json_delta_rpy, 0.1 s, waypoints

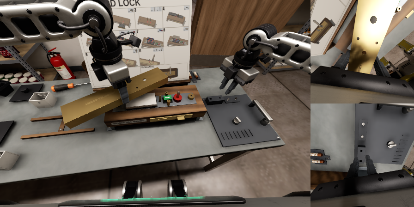R 468 -307 95, 0 0 -100, -92 -39 0, 22. L 382 104 179, -1 1 -100, -85 -53 0, 66. Base. Head -1 53. Camera 115 -2 467, 60 -1 -80, -2 -100 0

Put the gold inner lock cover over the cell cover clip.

{"right": {"position": {"x": 9.3, "y": -51.8, "z": -35.7}, "rotation": {"roll": -0.3, "pitch": -0.1, "yaw": 1.5}}, "left": {"position": {"x": 20.0, "y": -76.5, "z": -8.5}, "rotation": {"roll": -0.4, "pitch": -0.3, "yaw": -17.9}, "grip": 0.51}, "base": {"forward": 0.1, "left": 0.0, "turn_left": 0.0}, "head": {"pan": -0.6, "tilt": -0.3}}
